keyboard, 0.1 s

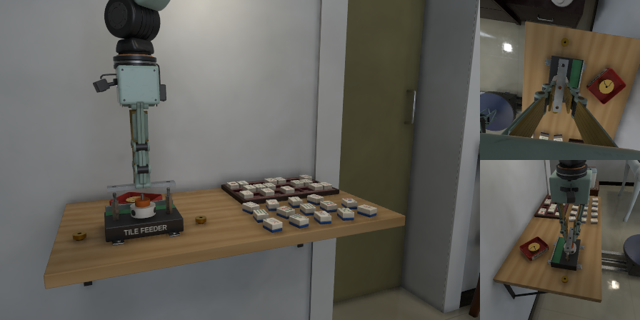R -225 181 781, 0 100 0, -36 0 93, 23. Camera 312, 0 18 98, 100 0 0

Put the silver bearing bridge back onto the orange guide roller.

> a1 f2 x8
